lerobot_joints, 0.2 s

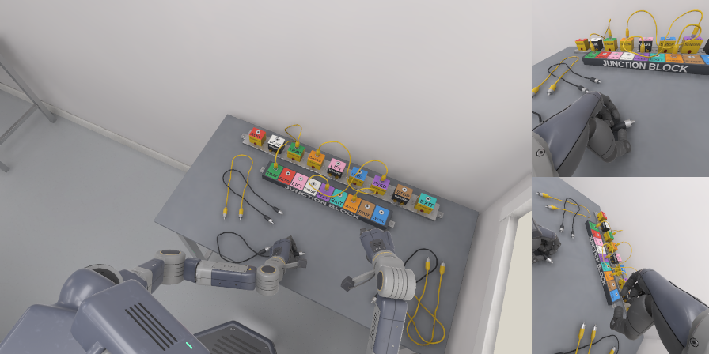R joints 61 54 -52 103 59 -84 -27, 524 -292 227, 23 -14 -96, 76 64 9, 11, tips 17 29 106, 18 65 108, 6 43 74, -10 40 66, -21 39 59. L joints -1 32 -72 80 -14 -78 120, 487 -90 4, 28 -40 -87, -81 -58 1, 10, tips 17 -29 106, 17 -65 108, 6 -43 74, -10 -40 66, -21 -39 59. Torso joints 641. Base. Camera 116 -199 1236, 42 24 -87, 45 -89 -3
{"right_j1.pos": 61.2, "right_j2.pos": 54.2, "right_j3.pos": -51.8, "right_j4.pos": 103.0, "right_j5.pos": 58.9, "right_j6.pos": -84.0, "right_j7.pos": -26.8, "right_grip.pos": 11, "right_thumb_x.pos": 17.2, "right_thumb_y.pos": 28.8, "right_thumb_z.pos": 106.1, "right_index_x.pos": 17.7, "right_index_y.pos": 65.3, "right_index_z.pos": 107.8, "right_middle_x.pos": 6.4, "right_middle_y.pos": 43.4, "right_middle_z.pos": 74.1, "right_ring_x.pos": -9.9, "right_ring_y.pos": 40.5, "right_ring_z.pos": 66.2, "right_little_x.pos": -21.1, "right_little_y.pos": 38.8, "right_little_z.pos": 59.3, "left_j1.pos": -1.3, "left_j2.pos": 32.5, "left_j3.pos": -71.7, "left_j4.pos": 80.1, "left_j5.pos": -13.8, "left_j6.pos": -78.5, "left_j7.pos": 120.5, "left_grip.pos": 11, "left_thumb_x.pos": 17.4, "left_thumb_y.pos": -28.8, "left_thumb_z.pos": 106.4, "left_index_x.pos": 17.5, "left_index_y.pos": -65.1, "left_index_z.pos": 107.5, "left_middle_x.pos": 6.5, "left_middle_y.pos": -43.2, "left_middle_z.pos": 73.9, "left_ring_x.pos": -10.1, "left_ring_y.pos": -39.9, "left_ring_z.pos": 65.9, "left_little_x.pos": -21.4, "left_little_y.pos": -39.0, "left_little_z.pos": 59.2, "t1.pos": 641.1, "forward.pos": 0.0, "left.pos": 0.0, "turn_left.pos": 0.0}

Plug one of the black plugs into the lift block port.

{"right_j1.pos": 61.2, "right_j2.pos": 54.2, "right_j3.pos": -51.8, "right_j4.pos": 103.0, "right_j5.pos": 58.9, "right_j6.pos": -84.0, "right_j7.pos": -26.8, "right_grip.pos": 11, "right_thumb_x.pos": 17.1, "right_thumb_y.pos": 29.4, "right_thumb_z.pos": 106.2, "right_index_x.pos": 17.7, "right_index_y.pos": 65.1, "right_index_z.pos": 107.7, "right_middle_x.pos": 6.4, "right_middle_y.pos": 43.5, "right_middle_z.pos": 74.7, "right_ring_x.pos": -9.9, "right_ring_y.pos": 40.6, "right_ring_z.pos": 66.4, "right_little_x.pos": -20.8, "right_little_y.pos": 38.8, "right_little_z.pos": 59.3, "left_j1.pos": -1.5, "left_j2.pos": 31.9, "left_j3.pos": -71.8, "left_j4.pos": 78.7, "left_j5.pos": -14.5, "left_j6.pos": -77.1, "left_j7.pos": 121.3, "left_grip.pos": 11, "left_thumb_x.pos": 17.1, "left_thumb_y.pos": -29.1, "left_thumb_z.pos": 106.0, "left_index_x.pos": 17.0, "left_index_y.pos": -65.4, "left_index_z.pos": 107.5, "left_middle_x.pos": 6.4, "left_middle_y.pos": -43.2, "left_middle_z.pos": 73.5, "left_ring_x.pos": -10.2, "left_ring_y.pos": -39.6, "left_ring_z.pos": 66.2, "left_little_x.pos": -21.1, "left_little_y.pos": -39.0, "left_little_z.pos": 59.2, "t1.pos": 641.1, "forward.pos": 0.0, "left.pos": 0.0, "turn_left.pos": 0.0}
